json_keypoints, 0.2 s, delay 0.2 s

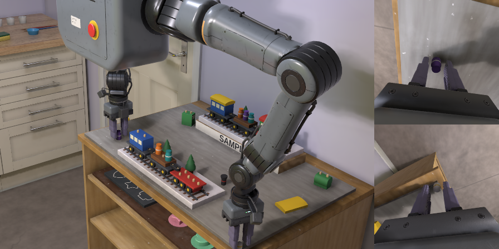R 115 -413 38, 0 0 -100, -97 25 0, 29. L 188 303 37, 0 0 -100, 100 0 0, 35. Base. Camera -677 -1137 871, 58 70 -43, 78 -62 4
{"right": {"points": [114.9, -412.6, 157.7, 138.7, -418.9, 37.7, 91.0, -406.5, 37.7]}, "left": {"points": [188.6, 303.0, 157.2, 215.8, 303.2, 37.2, 161.1, 302.9, 37.3]}, "base": [0.0, 0.0, 0.000]}

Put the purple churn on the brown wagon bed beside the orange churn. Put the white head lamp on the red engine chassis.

{"right": {"points": [115.0, -412.4, 149.7, 130.7, -416.5, 29.7, 99.4, -408.3, 29.7]}, "left": {"points": [188.7, 302.9, 148.2, 205.8, 303.1, 28.2, 171.1, 303.0, 28.2]}, "base": [-0.1, 0.0, 0.000]}
